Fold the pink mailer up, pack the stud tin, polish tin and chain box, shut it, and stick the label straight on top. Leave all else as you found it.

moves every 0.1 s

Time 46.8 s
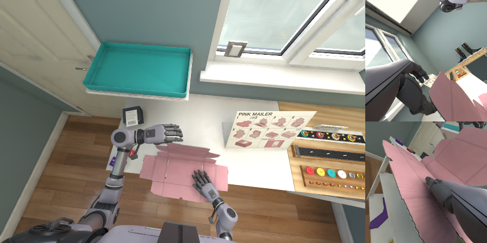C569 R531727227483595525446470578030t555604574i530643597m505654601r480645598l456622585e547632144 L491644281571570506430572495059t514490625i524416625m505415626r486415622l464415609e422651209 E507569

Rr501496504 L496495449499506502500
Rm500489511 L496500448499506501500t501499500
Rm500489512 L496503450500506501500
L496506449500505502500t501500499
L496510450499504503500t501501499
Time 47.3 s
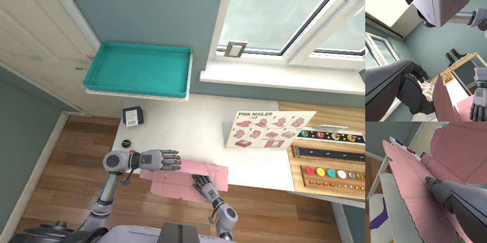C569 R531727227483595525445470578030t555604574i530643597m505654601r480644598l456622585e547632144 L489645253569573500427569501058t515489625i524416625m505415626r486415622l464415609e415645187 E507569

Ri499495505m500490511 L496516451499504503500
Rm500490510 L496520454500503502500
L497522456500502502500t501501500
Rm500489511 L497524458
L497524465499501502500t502501500
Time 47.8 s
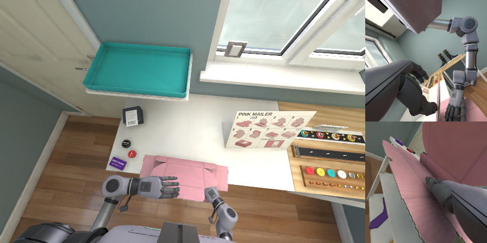C569 R531727227483595525446470578030t555604574i530643597m505654601r480644598l456622585e547632144 L487656229566575497425566504059t515490624i524416625m505415626r486415622l464415609e414631162 E507569

L498523471
L498520477500500502500
L499516482
L499508490t500501501
L500501498
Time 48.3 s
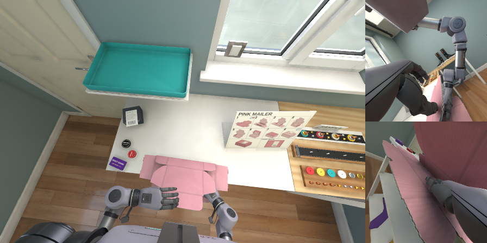C569 R531727227483595525445470578030t555604574i530643597m505654601r480644598l456622585e547632144 L486664219564577497424564504060t516491624i524416625m505415626r486415622l464415609e416623153 E507569

L500492509
Rm500488511 L501484519500501499500
L502476530500500498500t499501500
Rr500497503 L504471537499499498500
L504471542500499498500t499500499
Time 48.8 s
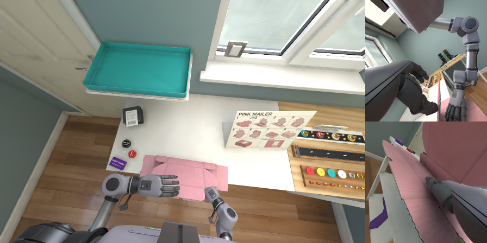C569 R531727227483595525446470578030t555604574i530643597m505654601r480644598l456622585e547632144 L487653234566575497425566504060t515491625i524416625m505415626r486415622l464415609e414632163 E507569

Rm500488512 L504475544500499497500
Ri499496505m500487512 L504481547500498497500
L504485549500497497500
L504488549500496498500
Ri499496504m500486513 L504491550500496498500
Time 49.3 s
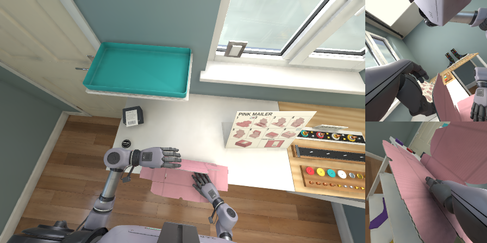C569 R531727227483595525445470578030t555604574i530643597m505654601r480644598l456622585e547632144 L489644261569572499428569500060t515491624i524416625m505415626r486415622l464415609e416646190 E507569

Rr500497504 L504496550500495498500
L504501546501495498500
Rm500486514 L503502529501496498500
L501501509
Rr500498502
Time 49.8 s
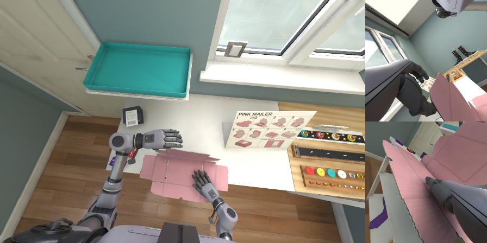C569 R531727227483595525445470578030t555604574i530643597m505654601r480645598l456622585e547632144 L490643277572570504430572496060t515491624i524416625m505415626r486415622l464415609e421650205 E507569

Rm500487513
Rm500486513
Lt501500501
Rm500486514 L500501499
hold
Lt500499500
Rm500486513
Rm500487513
L500500499
Rm500486513 L501502510500499500500
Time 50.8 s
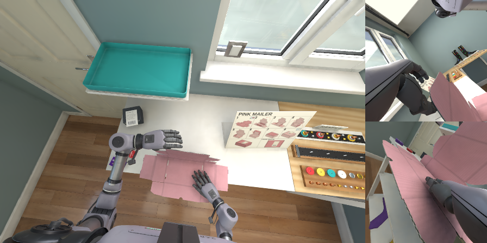C569 R531727227483595525446470578030t555604574i530643597m505654601r480645598l456622585e547632144 L490643276571570504430572497060t515490625i524416625m505415626r486415622l464415609e421650205 E507569

L503506531500497499500
Ri499497504 L504511546500495498500
Rm500485514 L503515548500494498500
L497518546500493499500
Ri500498502 L489520543500491501500
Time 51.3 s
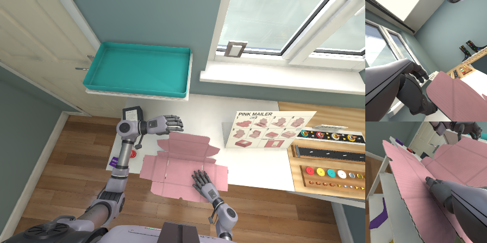C569 R531727227483595525445470578030t555604574i530643597m505654601r480645598l456622585e547632144 L491650299573568510433574490060t515490625i524416625m505415626r486415622l464415609e426652220 E507569

L477518535499490506500
L465512523498490510500
Ri499496503 L456507514497489513500
L455503507496490514500
L459501505496491514500
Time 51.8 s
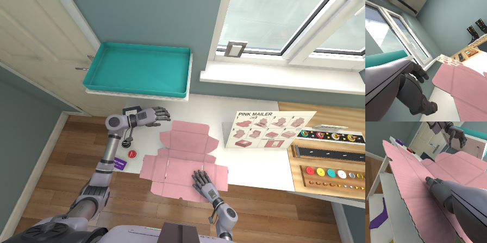C569 R531727227483595525445470578030t555604574i530643597m505654601r480645598l456622585e547632144 L471656311557580518424559474060t515490625i524416625m505415626r486415622l464415609e409646224 E507569

Ri499495505 L469501504497493511500
Ri499496504m500485514 L480501502498495507500
Rm500484514
Ri499497504
hold
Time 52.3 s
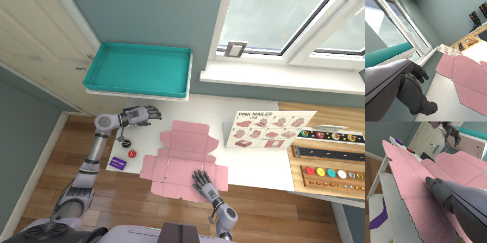C569 R531727227483595525446470578029t555604574i530642597m505653601r480645598l456622585e547632144 L462656313546587520420550466060t515490625i524416625m505415626r486415622l464415609e399641223 E507569

Rm500484515
Ri499496505 L497505497498499501500t500504500i500496500m500496500r500497500l499496500
Ri499497504 L491514492496497502500t500505500i500495500m500495500r500495500l499497500
L485525486493496504500l500499500
L480535481490494506500l500499500
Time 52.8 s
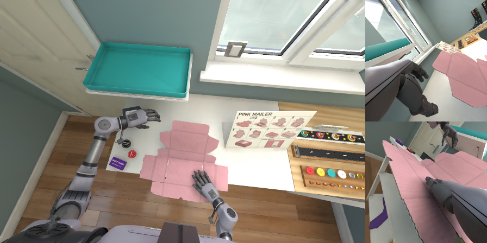C569 R531727227483595525445470578030t555604574i530643597m505654602r480645598l456622585e547632144 L458662309542589516420545460068t515494625i524412626m505411626r485411622l463413609e396640220 E507569

L477539479488492507500l500499500
Ri500497503r500498502 L476540478488492507500l500499500
L476541479488493508500
L477541479488493508500
L480538479488492507500
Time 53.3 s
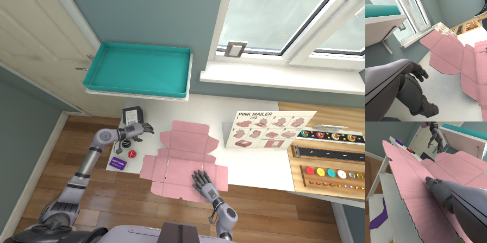C569 R531727227483595525445470578030t555604574i530643597m505654601r480644598l456622585e547632144 L445685297528596500422523441069t515495625i524411625m505411626r485410622l463411609e391637210 E507569

L487536477488491506500
L496532477487490506500
Ri500498503 L503529477487488505500
Rm500484516 L510524479487488504500
L517521479488489503500
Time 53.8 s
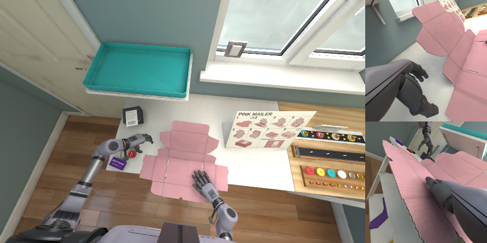C569 R531727227483595525446470578030t555604574i530643597m505654601r480645597l456622585e547632144 L443702284521596481435499424069t515495625i524411625m505411626r485410622l463411609e394638203 E507569

Ri499497504m500483516 L523515483490490503500
Ri499496504m500485515 L528509487492491502500
Ri499495505m500484515 L527503490492492501500
Ri499494506 L521498491490493499500
Ri500498501 L511494490488493497500
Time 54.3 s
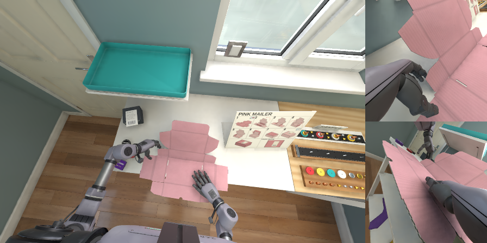C569 R531727227483595525445469578029t555604574i530642599m505653603r480644598l456622585e547632144 L456706277523592467449483416069t515495625i524411625m505411626r485410622l463411609e405644199 E507569

Ri500499500r500499501 L503491488486494495500
Ri500499499m500485514 L499489484485496493500
Ri500499499m500485513 L498488480485497491500
L501490476488495489500
Ri500497501m500485513r500499501 L507492474493492487500
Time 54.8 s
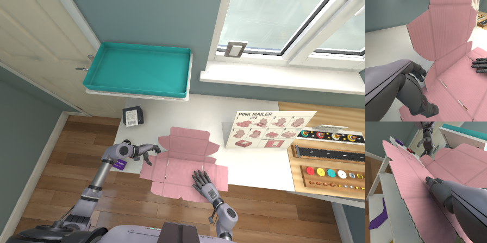C569 R531727227483595525445470578029t555604574i530642596m505654602r480644598l456622585e547632144 L458700267540576449454469417070t515495625i524410625m505411626r485410622l463411609e401642198 E507569

Rm500483514 L512495474498490486500
Ri500498501m500483515 L515498477501489486500
Ri500499501 L517499480502488487500i500502500
Ri500499502m500482516 L519500484502486489500
Ri500499503 L520501490504485491500
